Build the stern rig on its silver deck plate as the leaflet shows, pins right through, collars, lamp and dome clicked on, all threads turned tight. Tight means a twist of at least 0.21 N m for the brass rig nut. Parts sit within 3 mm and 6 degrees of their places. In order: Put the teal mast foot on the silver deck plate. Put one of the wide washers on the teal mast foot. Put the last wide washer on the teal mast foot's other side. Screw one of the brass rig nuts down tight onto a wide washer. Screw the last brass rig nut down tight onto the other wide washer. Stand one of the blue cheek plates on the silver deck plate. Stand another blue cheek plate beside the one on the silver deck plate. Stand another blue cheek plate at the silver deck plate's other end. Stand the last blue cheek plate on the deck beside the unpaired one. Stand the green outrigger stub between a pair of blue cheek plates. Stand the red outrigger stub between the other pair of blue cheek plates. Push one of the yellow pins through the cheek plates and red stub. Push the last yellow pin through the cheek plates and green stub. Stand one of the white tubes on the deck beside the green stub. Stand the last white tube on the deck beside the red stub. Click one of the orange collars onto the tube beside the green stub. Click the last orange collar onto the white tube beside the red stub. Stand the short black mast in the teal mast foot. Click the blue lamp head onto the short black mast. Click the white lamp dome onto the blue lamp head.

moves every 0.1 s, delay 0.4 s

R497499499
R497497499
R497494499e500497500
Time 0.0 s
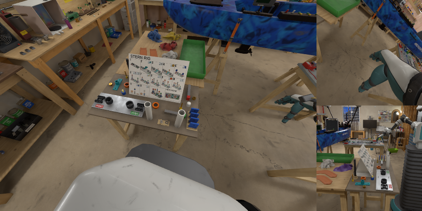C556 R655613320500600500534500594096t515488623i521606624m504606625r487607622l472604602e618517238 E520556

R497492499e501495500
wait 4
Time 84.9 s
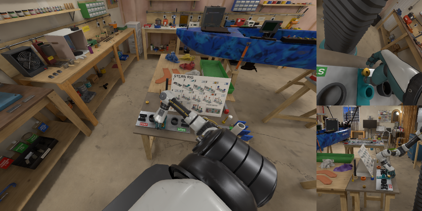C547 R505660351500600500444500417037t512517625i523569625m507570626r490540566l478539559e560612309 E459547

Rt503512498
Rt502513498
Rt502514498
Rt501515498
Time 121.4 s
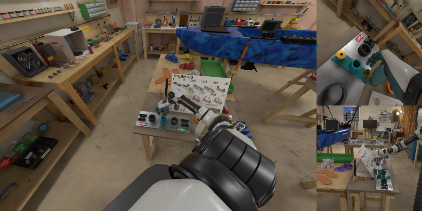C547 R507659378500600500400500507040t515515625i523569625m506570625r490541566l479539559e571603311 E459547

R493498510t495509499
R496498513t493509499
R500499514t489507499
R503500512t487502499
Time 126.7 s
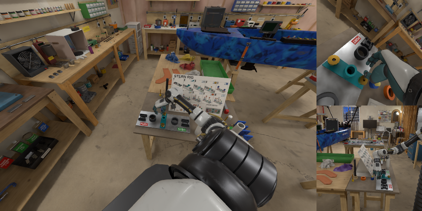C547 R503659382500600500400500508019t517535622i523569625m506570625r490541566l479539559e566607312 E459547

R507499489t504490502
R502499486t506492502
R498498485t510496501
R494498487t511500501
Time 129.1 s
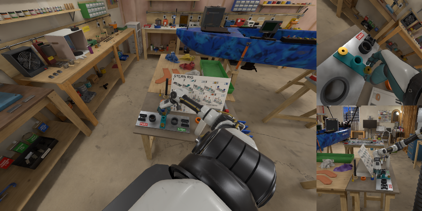C547 R511660379500600500400500508030t514524624i523569625m506570625r490541566l479539559e574601311 E459547

hold
Rt500505500i500496500
Rt500499500i500496500m500495500
Ri500496500
Ri500498500m500495500
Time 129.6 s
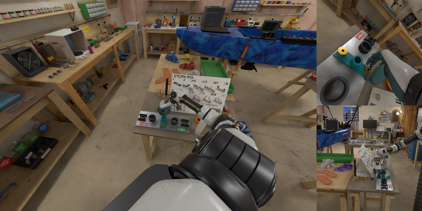C547 R511660379500600500400500508027t515526624i523567625m506568625r490541566l479539559e574601311 E459547

Rt501509498i500498499m500498499r500500499
Rt502521494i499494498m500494497r500500497l500500498
Rt503530490i498489496m500490495
Rt503530489i498487496m500488494r500500497l501500497
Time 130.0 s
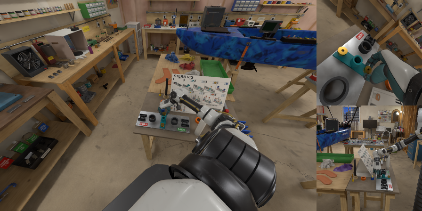C547 R511660379500600500400500508023t515525625i524564625m506563625r490541566l479539559e574601311 E459547

R499498499500502500500t504529489i498486495m500487494r500500497
R499498499500513500500t504529489i498485495l501501498
R499498499500526500500t504530488m499486494r500500497l500500498
R499498498500534500500t505532487i498485495m498485493r500500497l500500498
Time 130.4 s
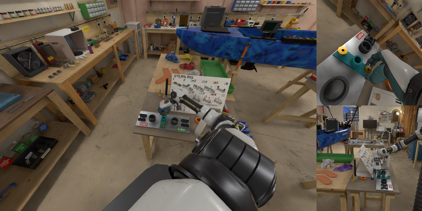C547 R511660379500600500400500508019t514529624i523563625m506562625r490541564l479539558e574601311 E459547

R499498499500538500500t507533486l500500498
R499498499500540500500t509533486m499484492r500501497l500501498
R499498499500542500500l500501498
R498498500501543500500
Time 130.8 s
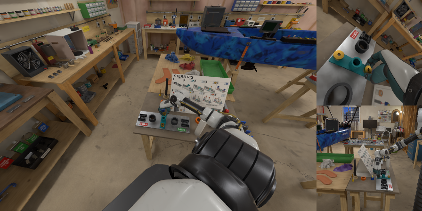C547 R511660379500600500405500530018t512529624i524562625m507563625r490540561l479540555e577600309 E459547

R499498500500547499500t512532487r499501498l500501498
R499498500500553499500t515532487m499482492
R498498500500557500500t516532487i496485494r499501499
R499499500500558499500
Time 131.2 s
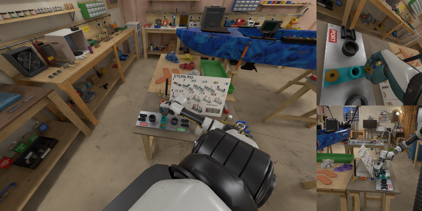C547 R511660379500600500435500576017t509530623i525561625m506564625r491541558l479541552e579605301 E459547

R500499500500553499500
R499498499500544499500t516532486r500501500
R498498499500531499500
R497498500500516499500t519531486i495482492m500487493
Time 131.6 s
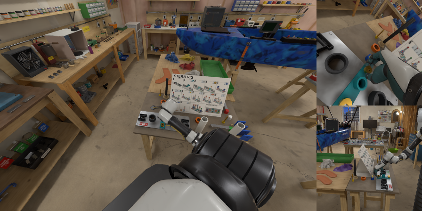C547 R511660380499600500502500600017t509531623i526561625m506564625r490542556l478542551e562622291 E459547

R496498500500505500500
Rt519529487i496480492m500490495
hold
Rt515522492i497484495m499493497
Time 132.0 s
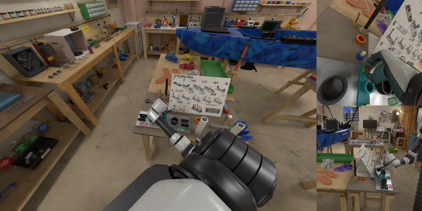C547 R512660379500600500553500585012t508533623i525563625m506558623r490543556l478542551e541628290 E459547

R493497503500495501500t505508498i498494498m500498499
R493498503500490501500t499499500i499501500m500501500
R494498503500488501500t500497500i500503500m501504500
R494498502500488501500t501495500i500504500m500504500
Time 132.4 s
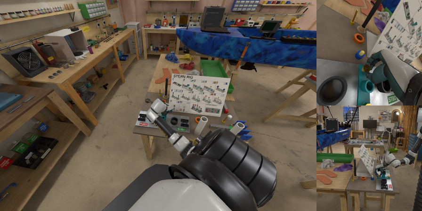C547 R512660379501600500555499584012t510534623i525564625m506557623r490543556l478542551e539628291 E459547

R496498500500490500500t506491501i500507500m500509501r500499502l500499504
R496498499500492500500t509491501i500504500m500508501r500498506l500499503
R496499499500498500500t511491502i501500500m500507501r500499505l501498506
R495499499500503501500t510498502i500495500m500497501r500499508l501498506
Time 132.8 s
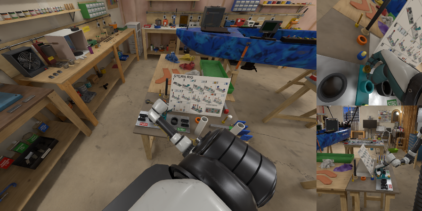C547 R511660379500600500545500589018t507531623i524567625m506562624r490543556l478542551e542628290 E459547

Rt504500501i500495500m500496501
Ri499494500m500495500l500500503
Ri500494500m500500499
Rt499500500i500494500
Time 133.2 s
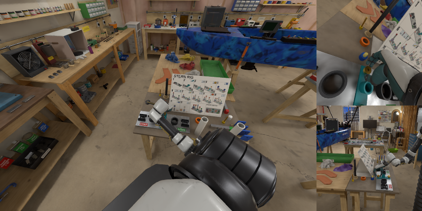C547 R510660379500600500539500592031t514525624i524570625m506570625r490541561l479540556e544628290 E459547

Ri500494500
Rt500504499i500498499m500498499
Rt501514496i499494497m500493498r500500498l500500498
Rt502525492i498488495m500488496r500500497l501500497
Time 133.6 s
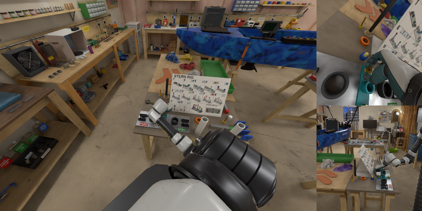C547 R510660380500600500541500591025t516525625i524563626m506568625r490541566l479539560e544628290 E459547

Rt502527490i497486495m499487495
R500498499500502500500t502521493i498490496m499490496r500500497l501501497
R500498499500508500500t503522492i498489496m499489496r500500497
R501498499500515499500t503525490i498487495m500487495l501500498
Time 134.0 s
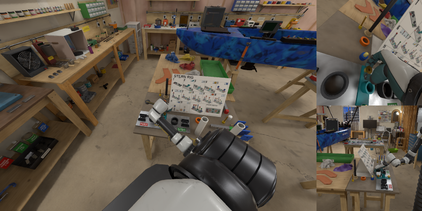C547 R510660380500600500541500591019t515530624i524561625m506566624r490541565l478539558e544628290 E459547

R501498499500519499500t504529488i497486495m500485494r500500497l500500498
R500498499500520500500t505530488m500484494l500500498
R501498499500521500500t507530488r500501497l500500498
R502498499500520500500m499483493r500501497l500501498
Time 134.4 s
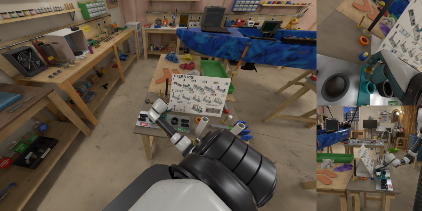C547 R510660380499600500547500588018t514530624i524560625m506566625r490541562l479540555e542628290 E459547

R502498499500513499500
Rt508531487i497486495m499480492r500501498
R503498496t503529487l500501499
hold
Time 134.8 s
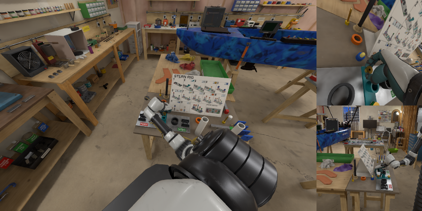C547 R510660380499600500569500572017t510530623i524558624m506566625r490541559l479540553e535628293 E459547

Rt501528487m500480491r499501499
R503499496499505500500
R503499496499512500500
R503498496499518500500t500528487i498489495
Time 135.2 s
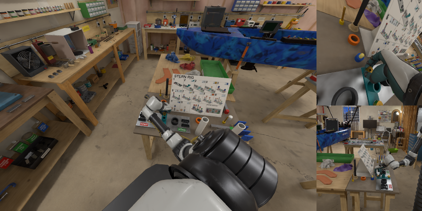C547 R510660380500600501574500567012t518533623i523556624m505566625r490542557l478541551e532628294 E459547

R503498496500521499500
R503498496500517499500
Rt502529487i498492496
hold
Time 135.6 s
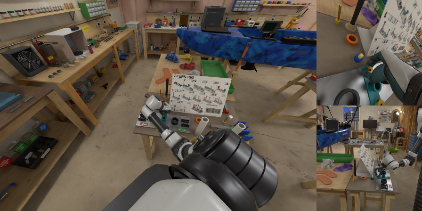C547 R510660380499600501580500560012t517533623i523555624m505566625r489543556l478542551e530627295 E459547

Rt498525489i498494498m500477489
R503499493499501500500t495522490
hold
Rt493522490
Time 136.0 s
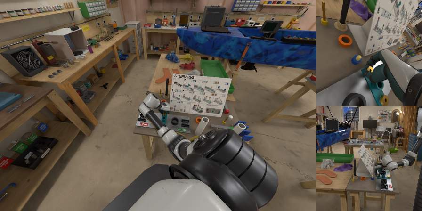C547 R511660380500600501590500545005t521539622i523551622m505565625r489543556l478542551e526626297 E459547

R502499494t494517493i499496498m499482492
R501499497t498506498i500499499m500494498
R499499501t500499500i500501500m500501500
Rt500497500i500504500m500503500
Rt500496500i500506501m500505500
Rt497487501i502518502m500510500r500500503l500498504
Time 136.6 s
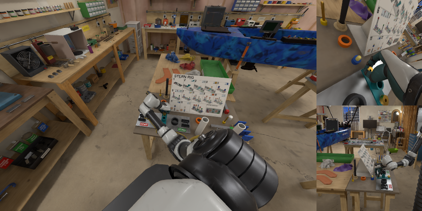C547 R511660380499600501590500544005t521538622i523551623m507565625r489543556l478542551e526626297 E459547

Rt495486502i501521502m499507500r500499503l500499503
Rt495490502m499500500r501498507l501498506
Ri499505501r500499504
Ri500499500r500500504l500500503
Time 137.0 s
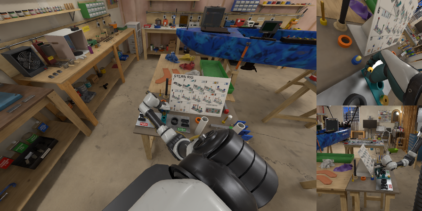C547 R510660382500600500590500544011t521535622i523554623m507568625r489543556l478542551e524625300 E459547

R499498499500499500500t499500500i500497500r500500502l500500502
R500498497500492500500r500500502
R501498495500483500500r500500502
R502499494500478500500r500500502l501500501
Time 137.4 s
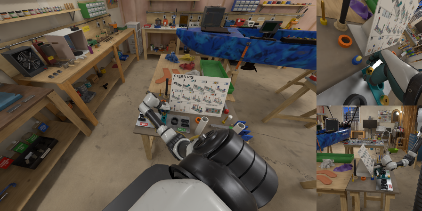C547 R510660382500600500590500544036t516523624i524574625m506572626r490541562l479539557e524625300 E459547

R502498494500478500500r500499501
R501498495500478500500r500499501
R501498497501478500500
R500499498501478500500
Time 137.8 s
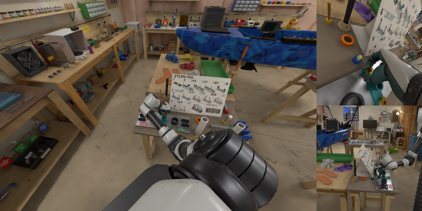C547 R510660381500600500585500553034t515523624i524571625m506571625r490541565l478539559e527626297 E459547

R500499498500479500500t500501500m500499500
R499498499500480500500i500499500
R499498499500482500500i500501500
R499498499500488500500t500508499i499497500m500496499r500500499
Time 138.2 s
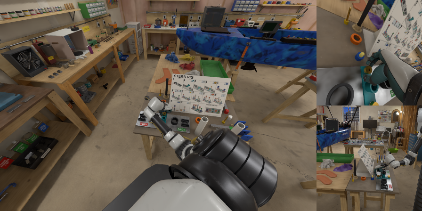C547 R511660380500600500564500577034t515523624i524571625m506571625r490540566l479539559e535628293 E459547

Rt500517496i499492499m500492497r500500497l500500497
Rt501525492i499487497m500487495
Rt503529489i499485496m500486495r500500497l501500497
Rt503527489m499486495r500500497l501501498
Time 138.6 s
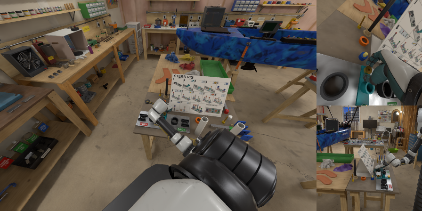C547 R511660380500600500540500592032t516524624i524571625m506570625r490540566l479539559e544628290 E459547

R500498500500502500500t503529488i498489497m499484494l501501498
R501498500500507500500m499483494r500500497l500500498
R501498500500513500500r500500497l500500498
R501499500500516500500l500500498
